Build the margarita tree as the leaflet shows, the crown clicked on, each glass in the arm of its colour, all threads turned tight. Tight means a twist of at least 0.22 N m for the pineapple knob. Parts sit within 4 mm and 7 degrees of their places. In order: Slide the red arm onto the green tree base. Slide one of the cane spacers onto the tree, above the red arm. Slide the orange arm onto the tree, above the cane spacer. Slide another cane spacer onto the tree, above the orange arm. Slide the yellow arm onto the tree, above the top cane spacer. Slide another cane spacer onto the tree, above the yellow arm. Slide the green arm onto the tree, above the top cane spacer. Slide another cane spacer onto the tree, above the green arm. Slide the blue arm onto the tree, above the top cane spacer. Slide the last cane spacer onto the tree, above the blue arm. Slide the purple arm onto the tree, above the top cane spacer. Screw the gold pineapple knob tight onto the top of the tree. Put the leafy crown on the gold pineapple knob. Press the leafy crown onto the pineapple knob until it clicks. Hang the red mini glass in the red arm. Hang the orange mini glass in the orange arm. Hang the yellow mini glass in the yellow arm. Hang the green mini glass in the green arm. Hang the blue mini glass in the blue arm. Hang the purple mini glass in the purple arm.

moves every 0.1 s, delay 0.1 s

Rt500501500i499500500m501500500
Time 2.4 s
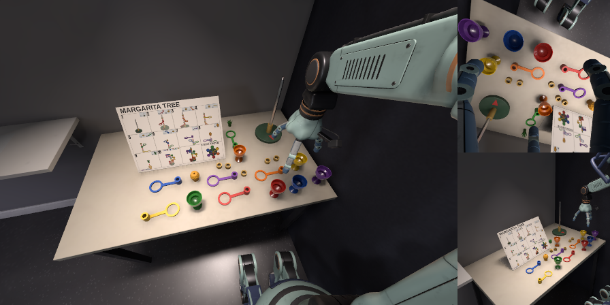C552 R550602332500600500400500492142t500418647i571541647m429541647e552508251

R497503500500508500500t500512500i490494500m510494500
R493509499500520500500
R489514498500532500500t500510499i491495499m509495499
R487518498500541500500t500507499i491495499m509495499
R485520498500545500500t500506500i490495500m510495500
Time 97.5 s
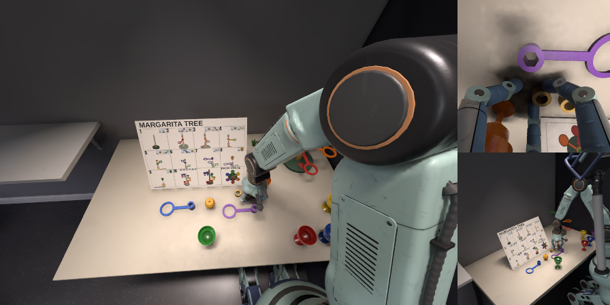C552 R522662318500600500409500540032t500473647i520511646m480511647e539522281

Ri498501500
Ri498500500m503501500
R500499500i498499500m503501499
R500492500i497498500m502502499
R500482500i497497499m502502498
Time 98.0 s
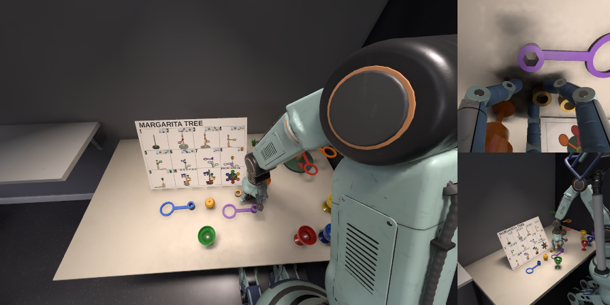C552 R522660318500600500409500540032t500473647i520512647m481512647e540521280

R500472500
R500465500500501500500
R500460502500502500500
R500456504500503500500
R503451506499508500500
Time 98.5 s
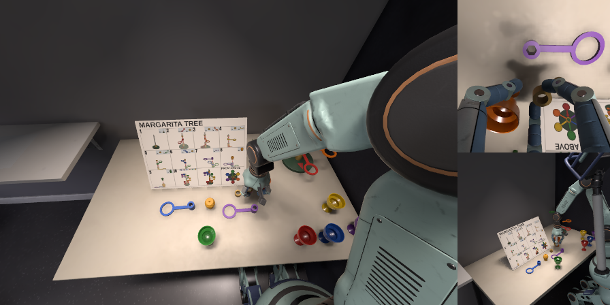C552 R522644319500600501409499542032t500473647i520510647m481513646e545513266

R508447509499515500500
R515448515500526500500
R522451519500534500500
R528455523499540500500
R533459525499542499500
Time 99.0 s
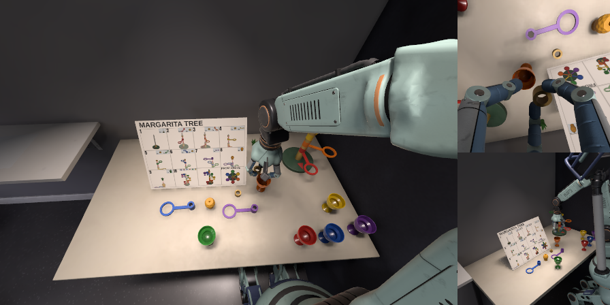C552 R530616326499600501436499577032t500473647i520510647m481513646e550509254

R535462526499541499500
R537464527500539500500
R538465528500535500500
R539466528500532499500
R539468529500530499500
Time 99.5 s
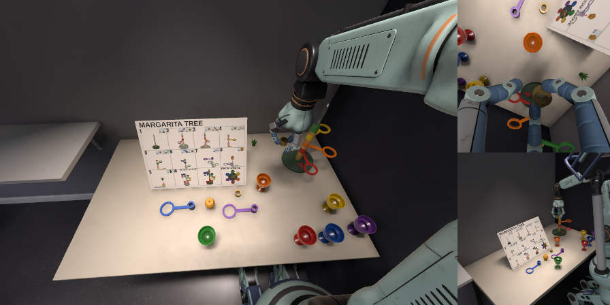C552 R549595341499600500502500600032t500473647i520510647m481513646e552510258

R539469529500528499500
R540470530500526499500
R541472530500524499500
R539477529500521500500
R536482527500517500500
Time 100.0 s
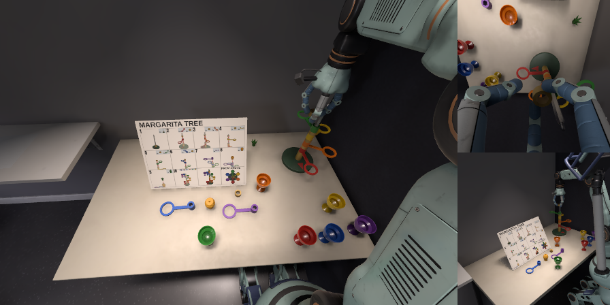C552 R572578358499600499553501585032t500473647i520510647m481513646e557516273

R527488522501511499500
R518493516501506499500
R509497507
R503500502
hold
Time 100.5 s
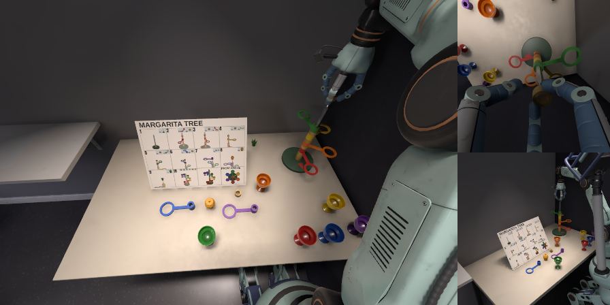C552 R581574365499600500562501578032t500473647i520510647m481513646e561522281

hold
R500506500
R501511500
R500513500500501500500
R500514500
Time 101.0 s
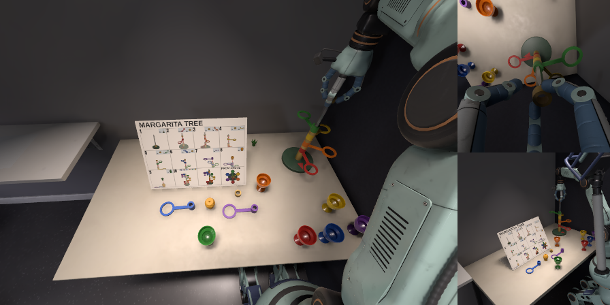C552 R581577365500600500562500578032t500473647i520510647m481513646e561521281

R500518500
R500521500
R500526500
R500529500
R500531500
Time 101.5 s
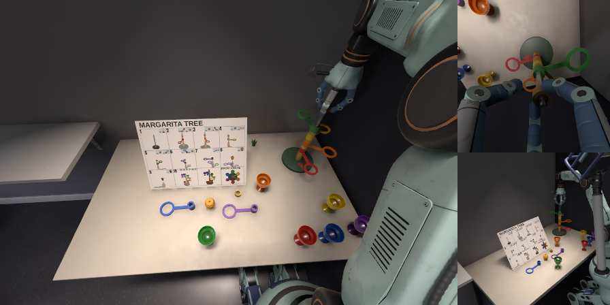C552 R581589365500600500563500578032t500473647i520510647m481513646e561521281

R500531500
R500528500
R500522500
R500513500
hold
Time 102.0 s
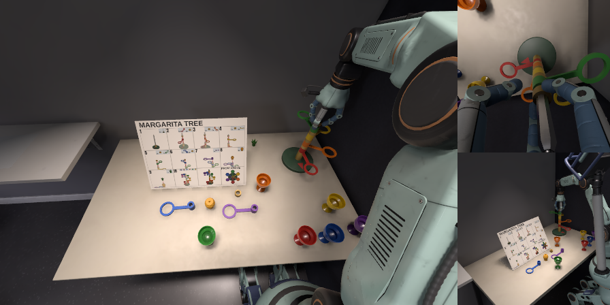C552 R581603365500600500563500578032t500473647i520510647m481513646e561523283

hold
hold
Ri513508500m488507500
Ri511507499m488507499
Ri512507498m487507499
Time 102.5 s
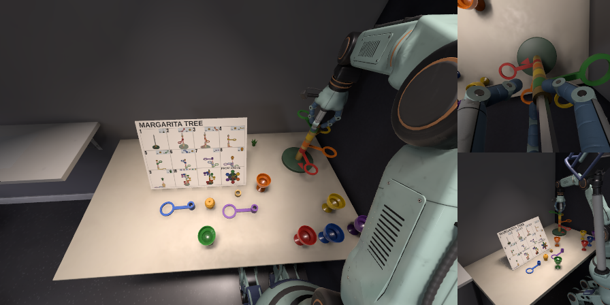C552 R581603365500600500563500578044t500473647i527515646m473518646e561523283

Ri505503500m496501501
Ri500501501m500498501
Rm503497501
hold
hold
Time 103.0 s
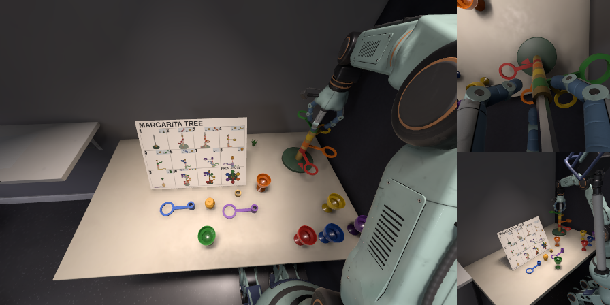C552 R581603365500600500563500578049t500473647i531517647m470518646e561523283

Ri499500500
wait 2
R495495494
R489490488
R483487481500498500500
R477489478500496500500
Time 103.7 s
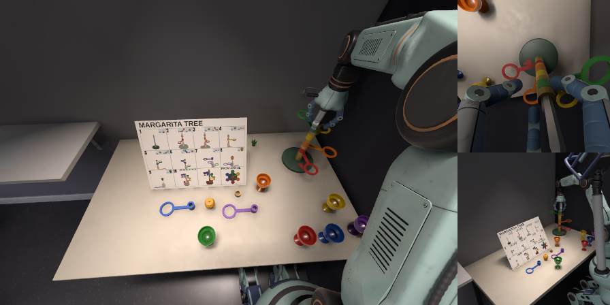C552 R578600362500600500563500578047t500473647i530517647m471517646e559519277

R467497475500491500500
R456506474500485500500
R451514474499481500500
R449519475499480500500
R449521476500481500500
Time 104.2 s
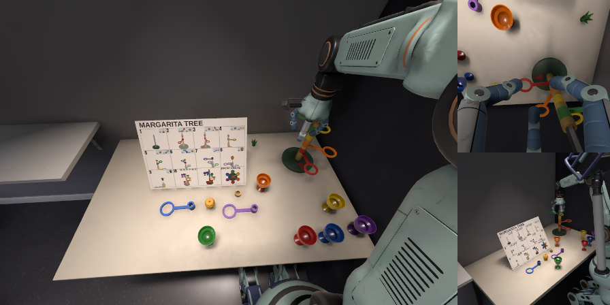C552 R557603348500600500542500591047t500473647i530517647m471517646e552512265

R449522477500481501500
R449522477499482501500
R450523478499482501500
R449523478500483501500
R449523478500483501500
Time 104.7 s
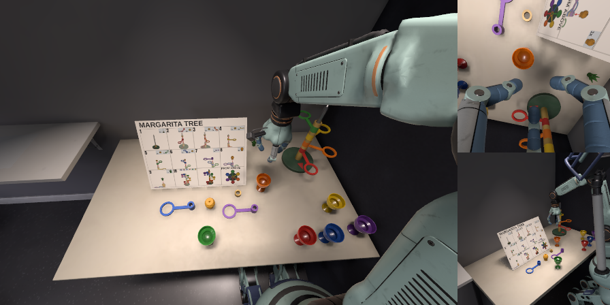C552 R530615335501600500508500600047t500473647i530517647m471517646e548511261

R449523478500483501500
R449524478500483501500
R450524478500484501500
R450524479499484501500
R449523479499483501500
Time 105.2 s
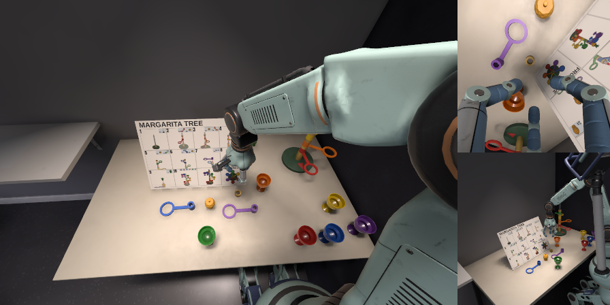C552 R503628322501600500477500597047t500473647i530517647m471517646e540513265

R448524479500483501500
R449524479500485501500
R450524478500486501500
R452523479500487501500
R457520482500490501500
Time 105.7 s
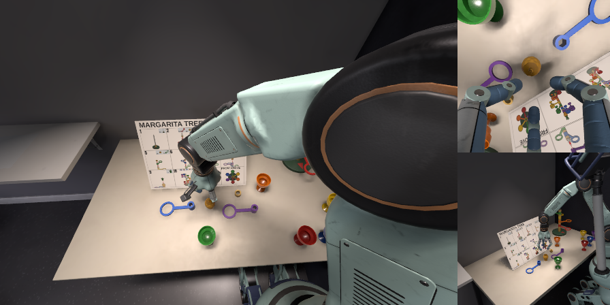C552 R476640310501600500450500587047t500473647i530517647m471517646e525520271

R468515487499493501500
R478510491499496501500
R489505495
hold
R500500501500500500500
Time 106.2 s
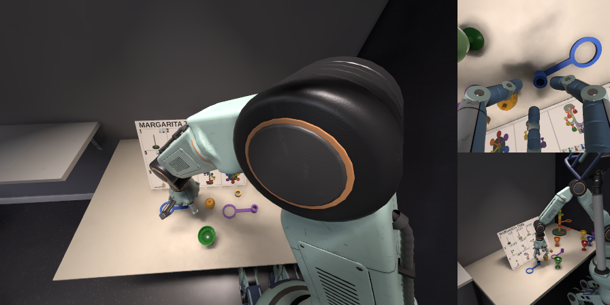C552 R463646304500600500442500582047t500473647i530517647m471517646e517524272

R501500501
R501502500
R501508500
R500514500
R500519500501499500500
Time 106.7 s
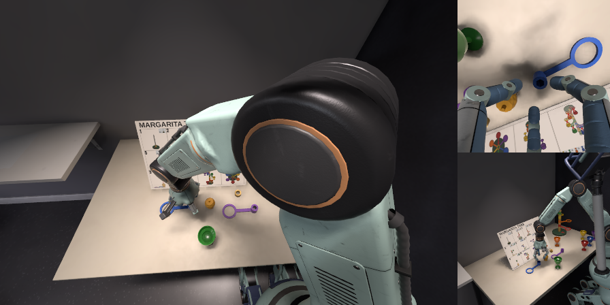C552 R463649304500600500442500582047t500473647i530517647m471517646e515525273

R500521500
R501521500
R500518500
R500510500
hold
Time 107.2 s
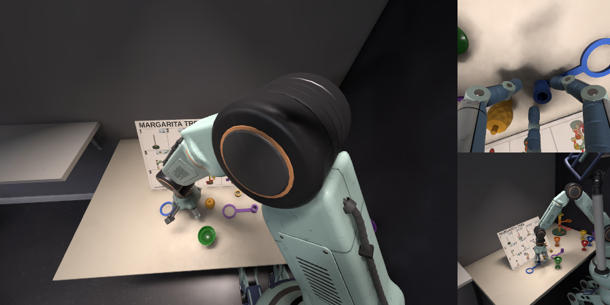C552 R463659304500600500441500581047t500473647i530517647m471517646e511530276

hold
R500500500
Ri492495500m509494500
Ri487492500m512492500
Rm511493500
hold
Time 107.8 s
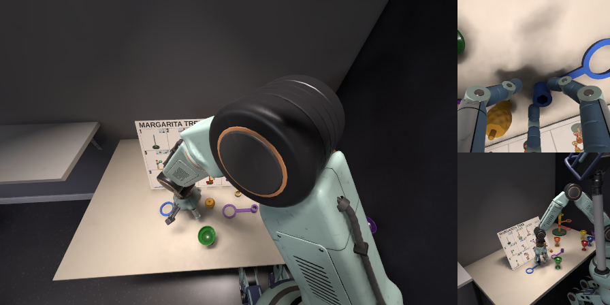C552 R463659304500600501441500581034t500473647i521512647m479512647e511530276

Ri495498500m504498500
Ri493498499m506498499
Ri491497498m509498498
Ri489497496m511498497
Ri487498494m513499495
Ri486499493m514499494
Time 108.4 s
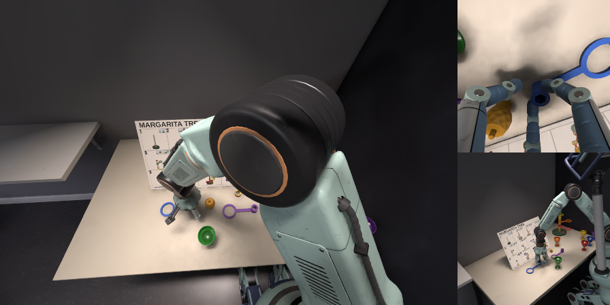C552 R463659304500600501441500581029t500473647i518509648m482509648e511530276

hold
hold
hold
R500490500
R501480501
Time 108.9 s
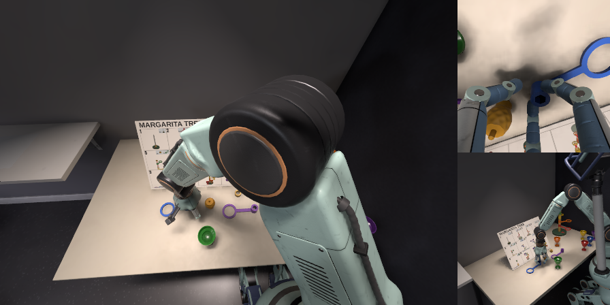C552 R463658304500600501441500581029t500473647i518509647m482509647e512529276

R508469504500502500500
R517462508499503500500
R529459514499505500500
R538461519500506500500
R544463521500507500500
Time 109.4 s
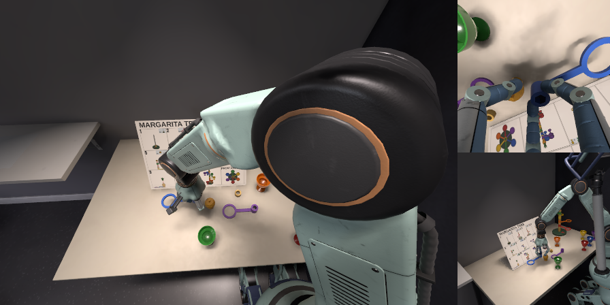C552 R472640309500600500446500584029t500473647i518509647m482509647e527519270

R546465522500507500500
R547466523500507499500
R547468523500507499500
R547468523500506499500
R548468523500506499500
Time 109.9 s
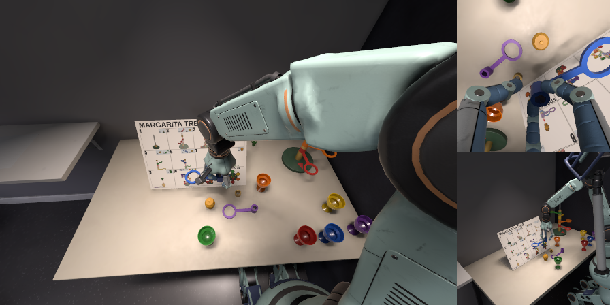C552 R500620322499600500458500591029t500473647i518509646m482509647e542512262

R548469524500506499500
R548469524500506499500
R548469524500506499500
R548469524500506499500
R549470524500506499500
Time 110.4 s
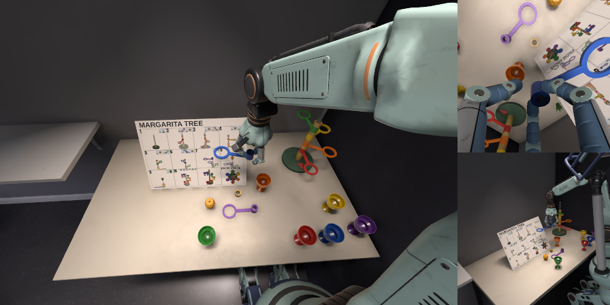C552 R523605334499600500467500595029t500473647i518509646m482509647e549510257

R549470525500506499500
R549471525500506499500
R549471525500506499500
R549471524500506499500
R549472524501506499500
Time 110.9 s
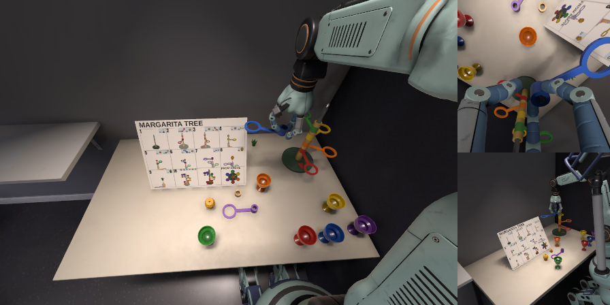C552 R552587349499600499479500598029t500473647i518509646m482509647e552512263

R550473525501506500500
R550475525500505500500
R548478524500504499500
R543482522500503499500
R534487517500503499500
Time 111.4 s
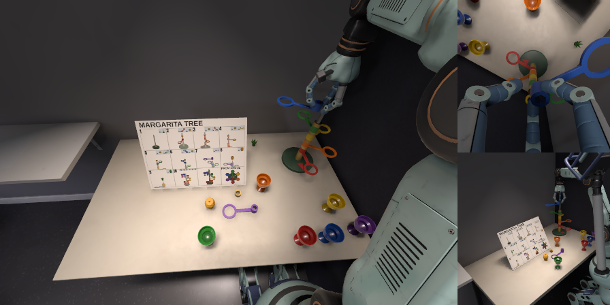C552 R575574361499600500487500599029t500473647i518509646m482509647e560519278

R523492512
R511496506
hold
hold
hold
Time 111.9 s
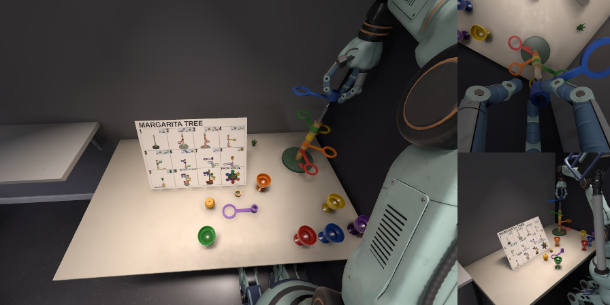C552 R584571365499600500489500599029t500473647i518509646m482509647e563522282

hold
R500505501
R500510501
R500512501
R500513500
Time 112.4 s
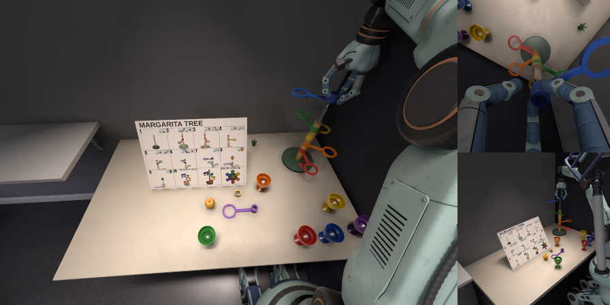C552 R584574365499600500489500599029t500473647i518509646m482509647e562522282

R500515500
R500517499
R500520499
R500524500
R500527500
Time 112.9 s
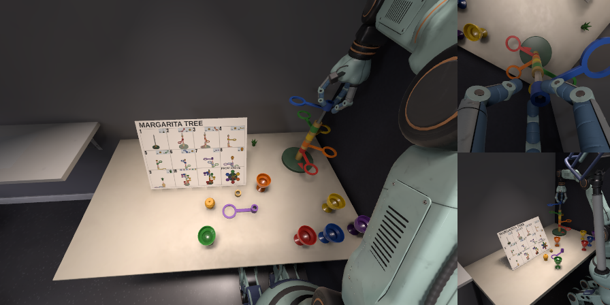C552 R584584365499600500489500599029t500473647i518509646m482509647e562522281

R500528500
R500524500
R500519500
R500511500
hold
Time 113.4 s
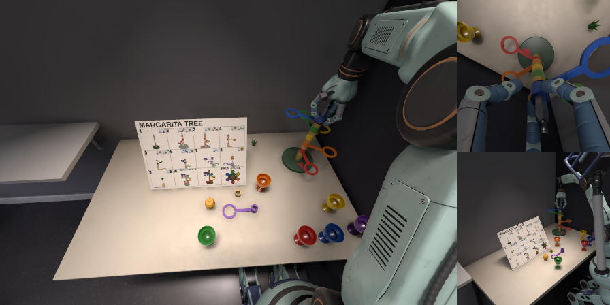C552 R584596365499600500489500599029t500473647i518509647m482509647e562522282

hold
Ri510505500m490506500
Ri511507499m489507499
Ri510506498m489506498
Ri510506500m490506500
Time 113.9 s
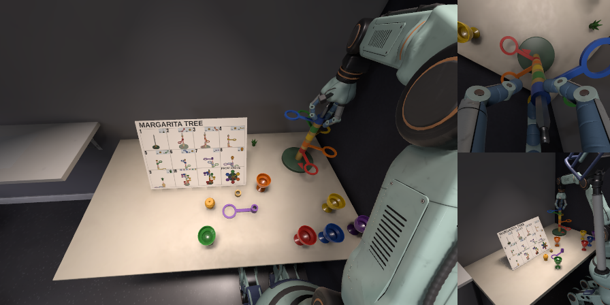C552 R584597365499600500489500599041t500473647i526514646m475514646e562522282

Ri504503501m496503501
Ri501501501m499501501
Ri498500501m502500501
hold
Rm501500500
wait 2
R501495493
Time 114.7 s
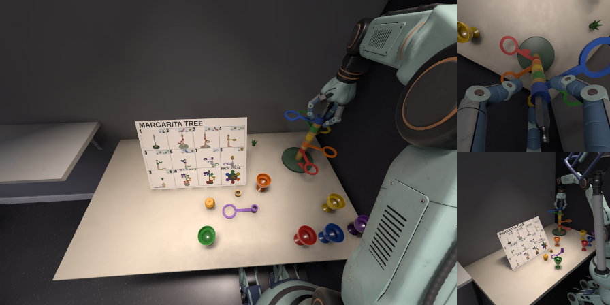C552 R584596365499600500489500599048t500473647i530517647m471517647e562522282

R501491485
R500489479
R496491477500499500500
R486500475
R474509473500499500500
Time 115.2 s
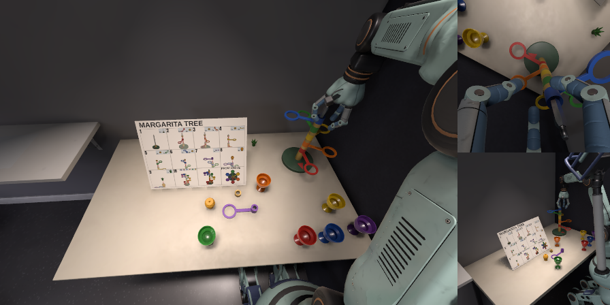C552 R581593354499600500488500599048t500473647i530517647m470517647e559516272

R463518473500498500500
R457524474
R454528476499499500500
R453528477499498500500
R452529479
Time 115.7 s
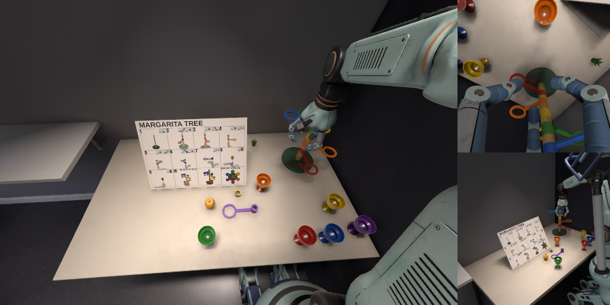C552 R559606340500600500485500599048t500473647i530517647m470517647e553511260

R452530480500499501500
R453530481500499501500
R452531481500498501500
R453532482
R454534482500499501500
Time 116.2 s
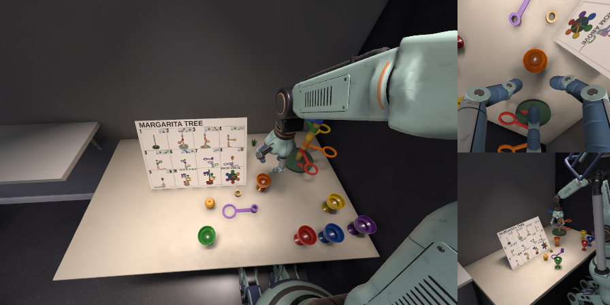C552 R533623329500600500483500599048t500473647i530517647m470517647e549511260

R456536482500499501500
R457538482500498501500
R463539484
R470538487
R480531490
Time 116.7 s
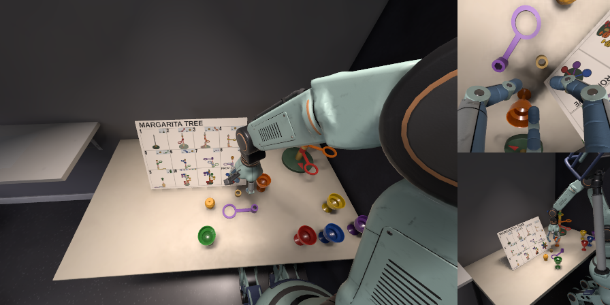C552 R511645319500600500481500598048t500473647i530517647m470517647e541515270

R488522493
R495512496
hold
hold
hold
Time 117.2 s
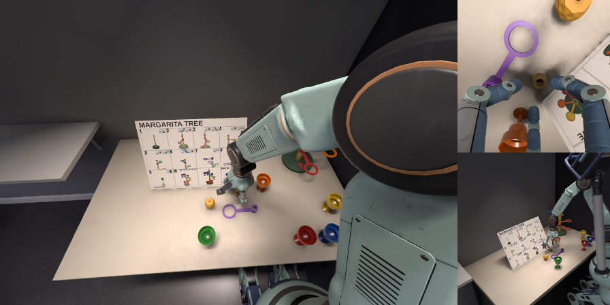C552 R509649318500600500481500598048t500473647i530517647m470517647e538518273

R500507501
R500514501
R500519500
R500521500
R500520500
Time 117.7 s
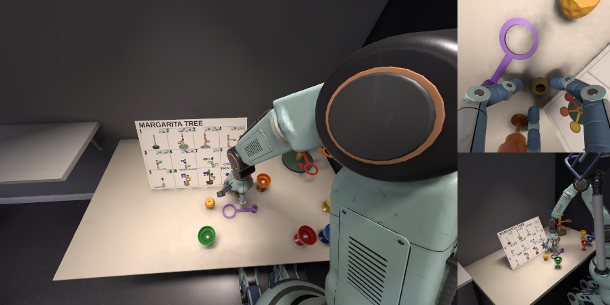C552 R509657318500600500481500598048t500473647i530517647m470517647e535521278

R500517500
R500511500
hold
hold
hold
Ri490494500m510494500
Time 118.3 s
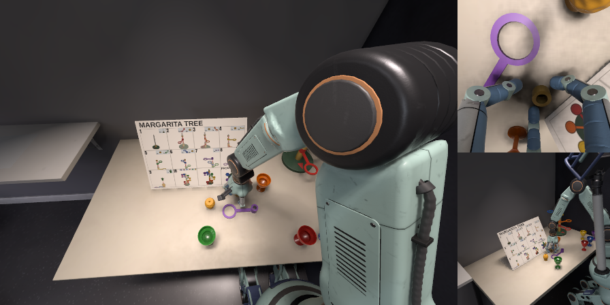C552 R509662318500600500481500598048t500473647i530517647m470517647e534524282

hold
hold
hold
hold
Ri498500500
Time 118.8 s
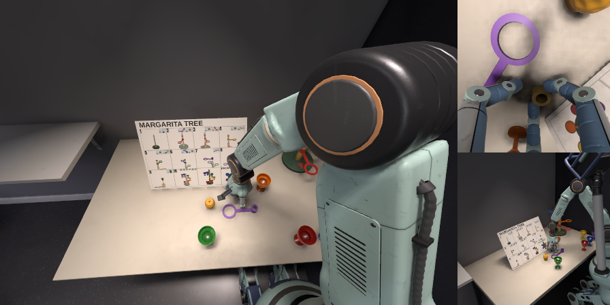C552 R509662318500600500481500598033t500473647i521511647m480511647e534524282

Ri497500499m502499499
Rm503499499
Ri497499499
Ri497499499m504500499
hold
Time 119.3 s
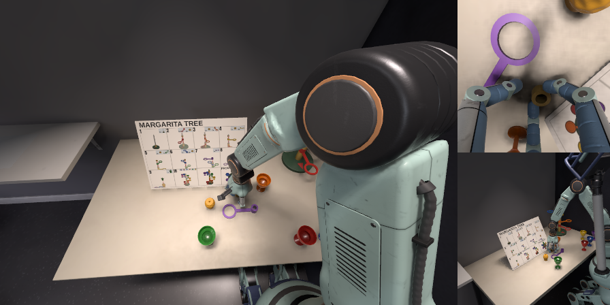C552 R509662318500600500481500598032t500473647i520512647m480511647e534524282

Rm504501499
R500498500
R500491500
R501482500
R503471502
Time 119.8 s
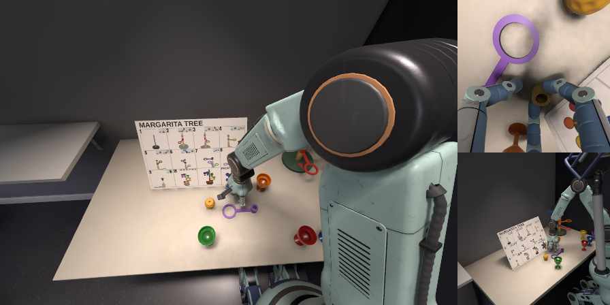C552 R509656318500600500481500598032t500473647i520511647m481512647e535522279

R507462504500501500500
R516456509499503500500
R524453513499504499500
R530454517500505499500
R532456518500506500500
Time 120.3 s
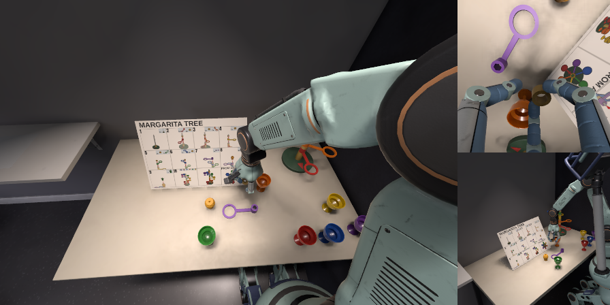C552 R519634324500600500486500599032t500473647i520511647m481512647e545513265

R534458519500506500500
R535459519500505499500
R536459519499505499500
R536460520499505499500
R537461521500505499500
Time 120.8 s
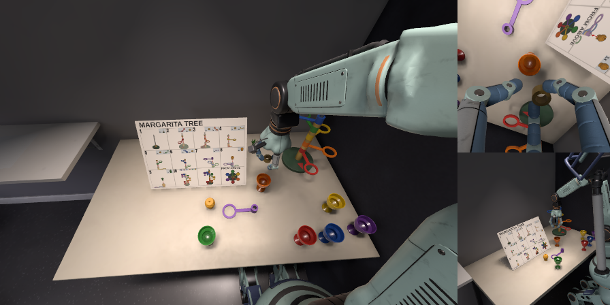C552 R538612335499600499496501600032t500473647i520511647m481512647e550510258

R537461521500505499500
R537461521500505500500
R538463521500505499500
R539464522500505499500
R538465523500505499500
